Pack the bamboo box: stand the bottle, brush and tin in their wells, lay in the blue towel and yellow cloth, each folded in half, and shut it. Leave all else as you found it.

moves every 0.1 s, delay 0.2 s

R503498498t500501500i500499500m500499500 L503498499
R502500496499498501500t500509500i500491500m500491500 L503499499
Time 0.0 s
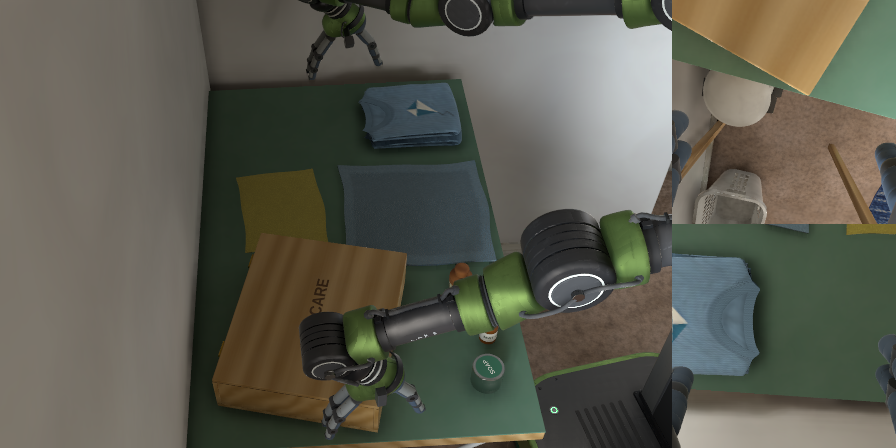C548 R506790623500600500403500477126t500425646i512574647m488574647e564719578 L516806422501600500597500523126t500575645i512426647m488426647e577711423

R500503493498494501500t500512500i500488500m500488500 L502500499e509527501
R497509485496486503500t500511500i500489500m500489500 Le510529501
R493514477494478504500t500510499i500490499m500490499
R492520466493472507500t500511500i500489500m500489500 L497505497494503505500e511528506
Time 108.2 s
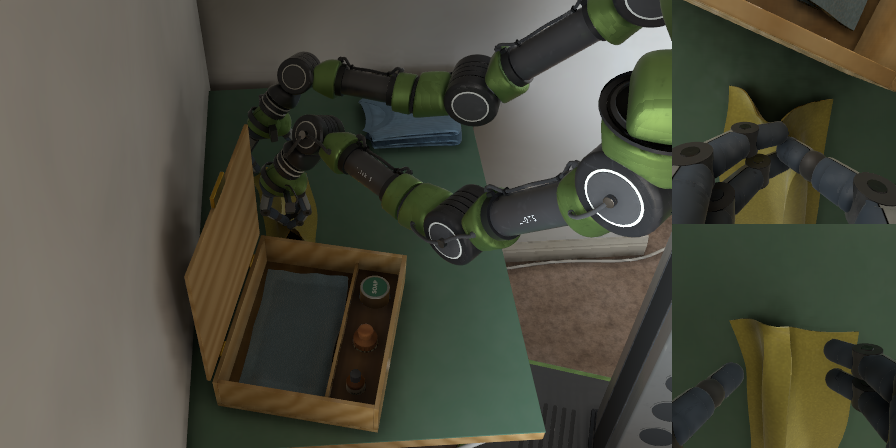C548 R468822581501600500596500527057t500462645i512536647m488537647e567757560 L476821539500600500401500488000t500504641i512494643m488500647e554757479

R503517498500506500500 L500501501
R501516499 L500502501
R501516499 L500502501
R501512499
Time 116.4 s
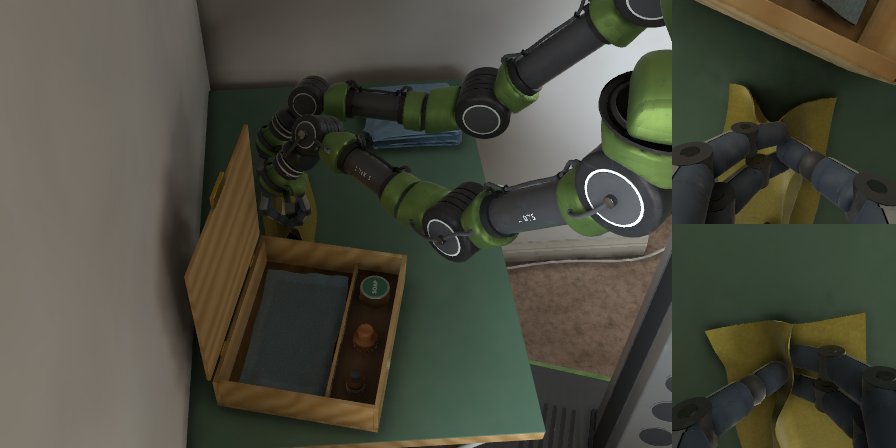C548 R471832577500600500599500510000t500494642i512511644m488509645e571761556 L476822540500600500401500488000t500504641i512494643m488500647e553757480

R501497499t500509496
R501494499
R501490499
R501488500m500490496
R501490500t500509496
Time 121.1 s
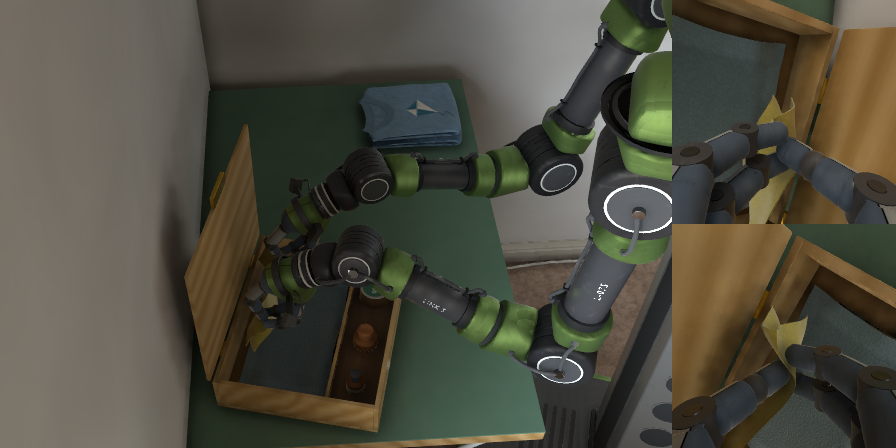C548 R476804503455589498582542540000t500495643i512509644m488509646e598775534 L472799465459591505409459504000t500504641i512494643m488501647e590779437

R501499500
hold
R501499501 L502499501
hold
hold
L501499501
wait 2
R501502500 L500502500
R500506501500499499500 L498506501500500499500
R500511501500499498500 L496512501500500498500
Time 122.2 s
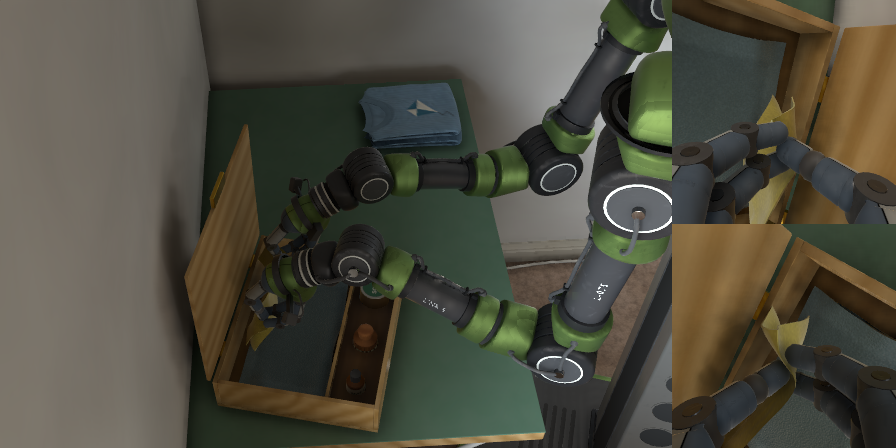C548 R476804503455589498582542540000t500495643i512509644m488509646e598775534 L472798465459591505409459504000t500504641i512494643m488501647e590779437

R500516501499499497500 L495517501499500497500
R504518500499500495500 L499520500499500495500
R508519499499500493500 L505521499499500493500
R514517498499500492500 L513521498498499491500
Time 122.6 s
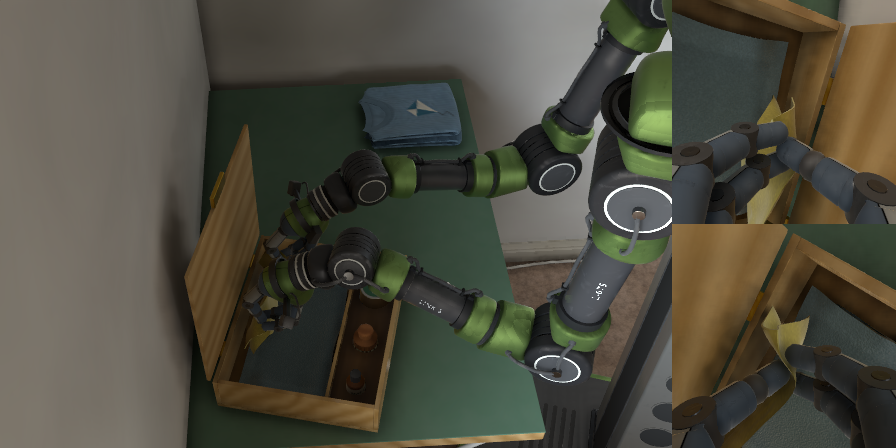C548 R476808504457590497582540541000t500495643i512509644m488509646e597775534 L470803465462592504408462504000t500504641i512494643m488501647e588779438

R518516497499500490500 L519520496498499490500
R520516497499501489500 L522521496498499489500
R519515497499501489500 L522521495499500489500
R517515497499500489500 L520522496499500488500
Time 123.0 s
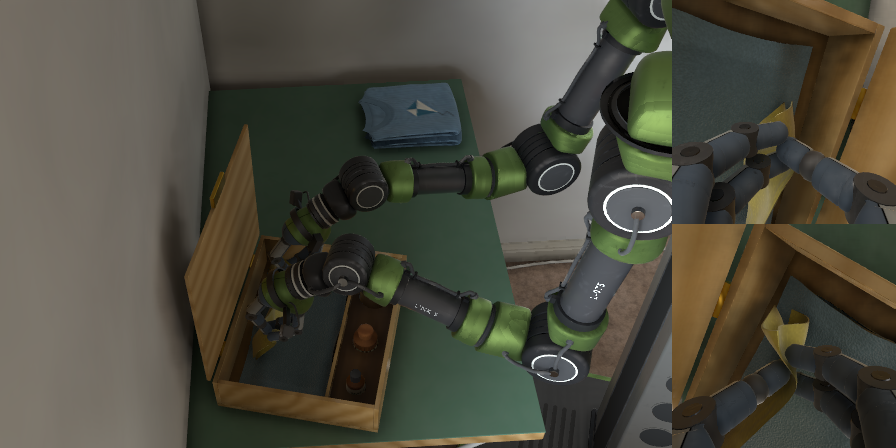C548 R480815503467594496586532540000t500495643i512509644m488509646e597775534 L474810465471596502404471504000t500504641i512494643m488501647e589779437

R515515497499500489500 L518521496499500487500
R512514498499500489500 L514520497498500488500
R509513499500500490500 L511517498498500489500
R506509499500499492500 L507513499498500491500
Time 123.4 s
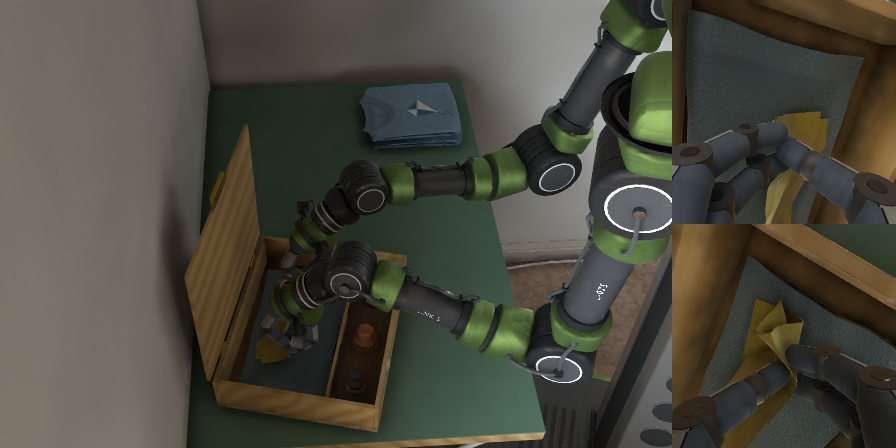C548 R486820502479598496589521539000t500495643i512509644m488509646e597775533 L481818463485599501401485504000t500504641i512494643m488501647e588779437

R504506499500499494500 L505509499498500493500
hold
hold
hold
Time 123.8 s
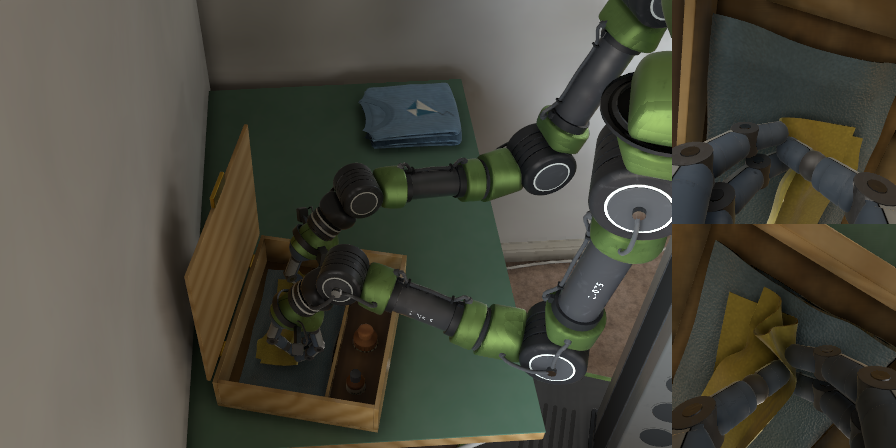C548 R488824501489599495591512540000t500496643i512509644m488509646e594774533 L484823463496600499400496504000t500504641i512494643m488500647e586779438

L501499500
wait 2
R502499500500500503500 L502499500
R504497500501499506500
R508496500502498512500 L504498499501500501500
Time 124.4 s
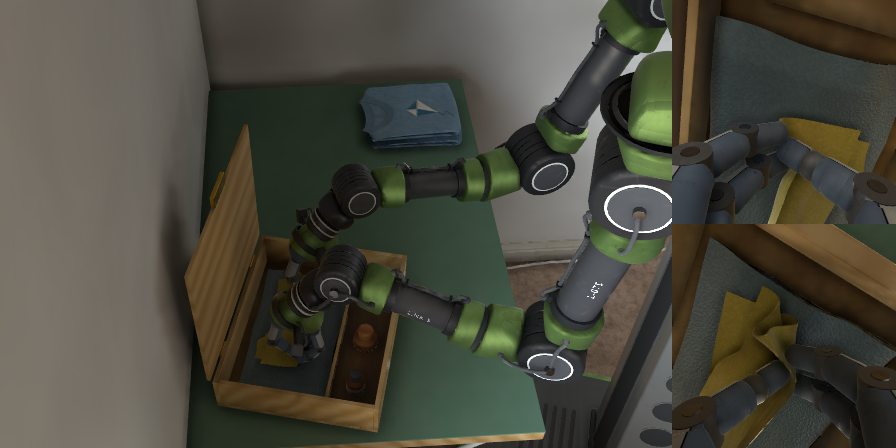C548 R488824501488599495591513540000t500496643i512509644m488509646e594774533 L484823462496600499400496504000t500504641i512494643m488500647e586779438

R510494500502497516500 L506498498
R512495499503497519500 L507499498501500502500
R512495499503498520500 L507500498500500502500
R510497499503498517500 L505501499500500502500
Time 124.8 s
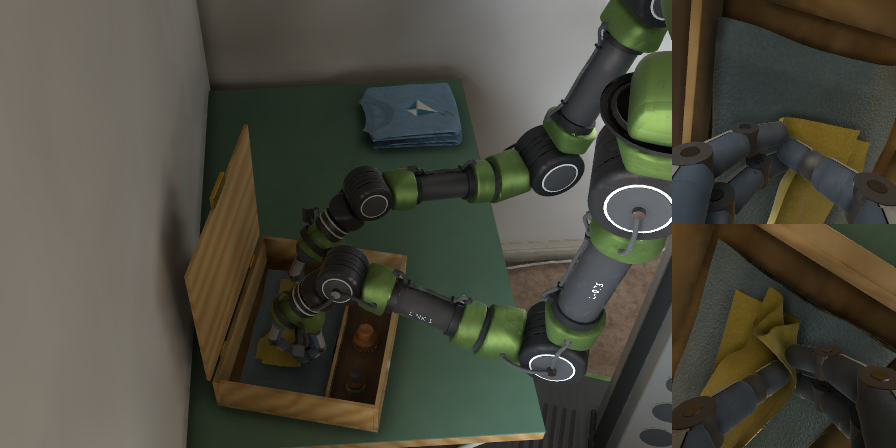C548 R490822501476597497588523542000t500495643i512509644m488509646e603777535 L485823462495600500400495504000t500504641i512494643m488500647e588779437

R508498500502499513500 L504501499
R504499500501499507500
Rm500488495
hold
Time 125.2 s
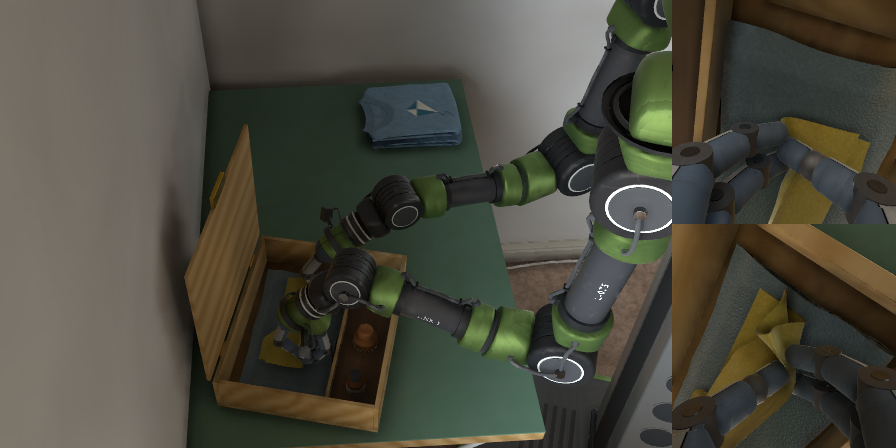C548 R492821501458591499581538545000t500495643i512509644m488509646e612778537 L486823462493600500400493504000t500504641i512494643m488500647e590779437

Rt500510495
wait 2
R501500501500500499500t500507496i500496498m500491496 Lt500495498i500500501m500509494
R500501501500500497500t500495500i500505501m500502499 L500500500t500505501i500493502m500496498
R499502501499501495500t500481502i500515502m500515500 Lt500516504i500486504m500480501
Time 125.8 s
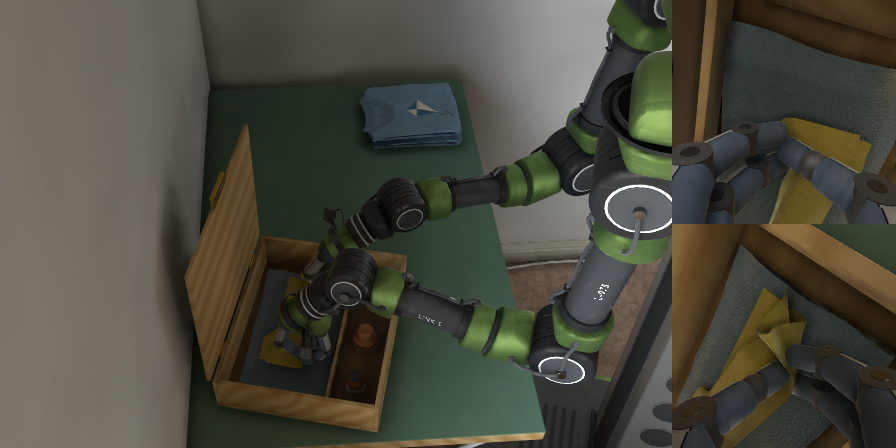C548 R492822501457591499581538545000t500495643i512509644m488508646e612779537 L487823462493600500400493504000t500504642i512494643m488500646e590779437

R498502501499501493500t500476503i500518503m500520501 L499501501500499499500t500520504i500484503m500484500
R498502501499501493500 Lm500481501
R498501501499501494500i500508501
Ri500503500
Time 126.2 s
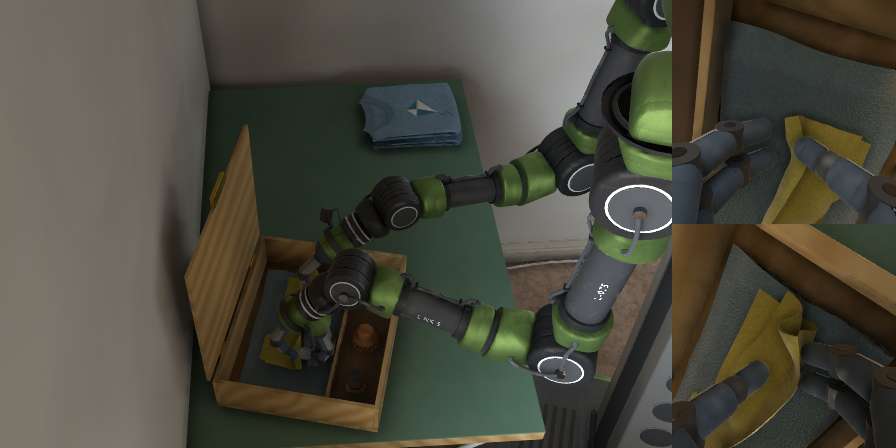C548 R492822501463593499583533544033t500474645i512525647m488524647e609778536 L486823462494600500400494504023t500521645i512479646m488484646e589779437

Rt500499500m500501500 L501499500
hold
hold
R502498500500500498500 L501498500
R504497500500500495500 L501496500
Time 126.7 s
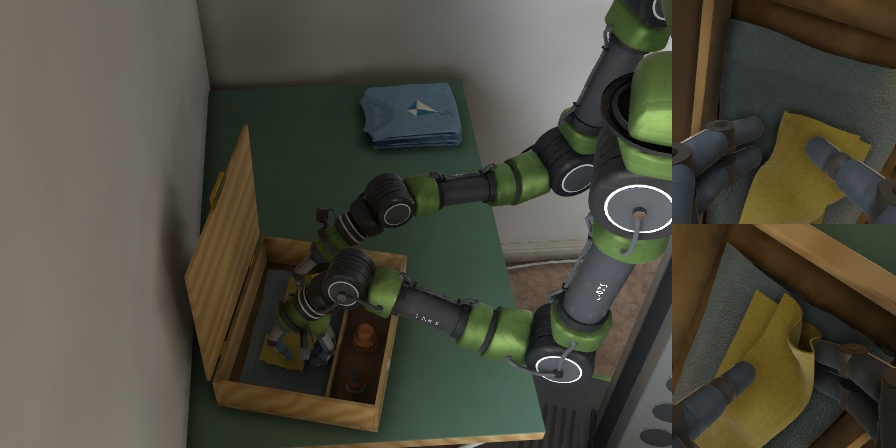C548 R491823501466594498585531543040t500471646i512528647m488528647e608778536 L486824462494600500400494504030t500524646i512477647m488477647e589779437

R507495501499501491500 L501493500500500501500
R509492502498501489500 L501490500500501502500
R511488502498501489500 L502486500500501503500
R513484502499500491500 L503481499501500504500
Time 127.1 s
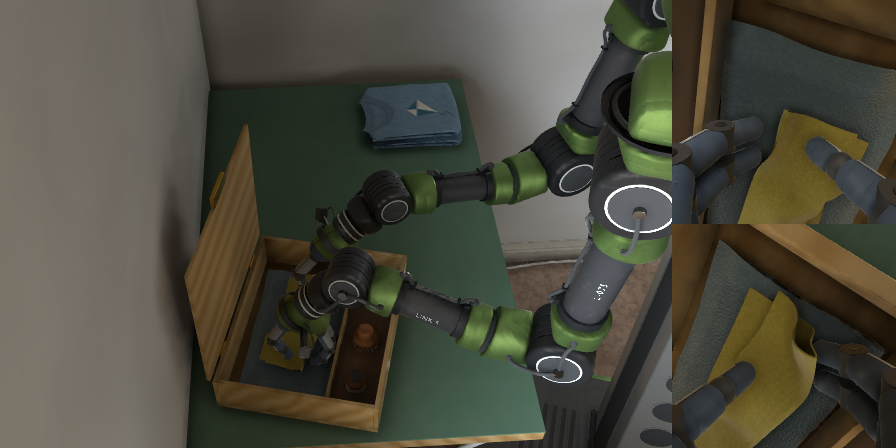C548 R494821502476597497588523542040t500471646i512528647m488528647e606777535 L486821462493600500400493504030t500524646i512477647m488477647e589779437

R513478501499499495500 L504475499501500506500
R512471501 L505470498502500507500
R510463500499499503500 L506464498502500508500
R509459500499499505500 L506461498502500508500
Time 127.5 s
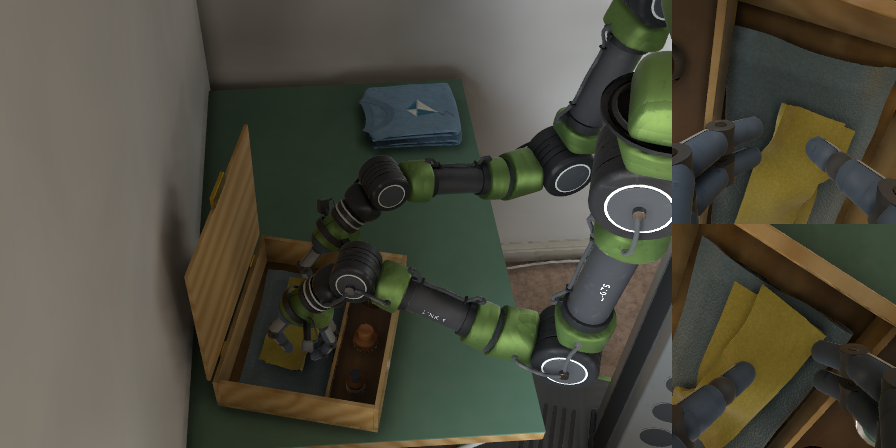C548 R497815502481598496589518543040t500471646i512528647m488528647e605777535 L487815461488599501401488504030t500524646i512477647m488477647e592780436

R507463500499499506500 L505465499501500508500
R505471500500499505500 L504473499501500506500
R503482500 L503485500
L502493500
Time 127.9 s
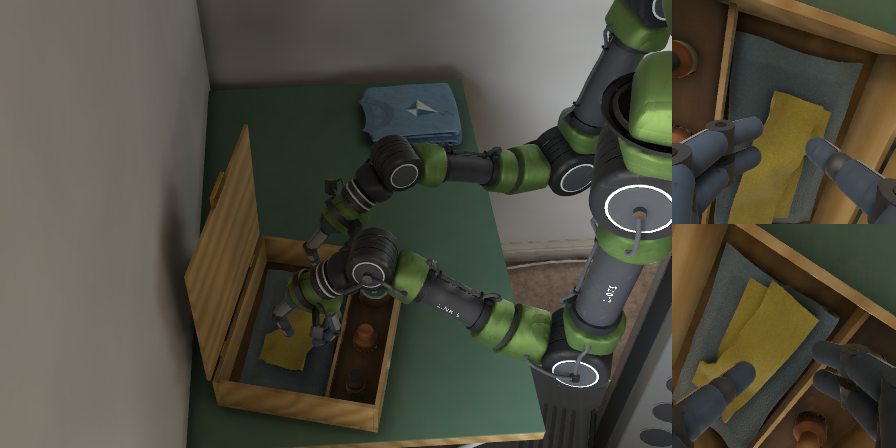C548 R499803502476597495587524543040t500471646i512528647m488528647e608778536 L488803461479598503402479504030t500524646i512477647m488477647e595780435

hold
hold
L501499500
hold
R498504500499500500500
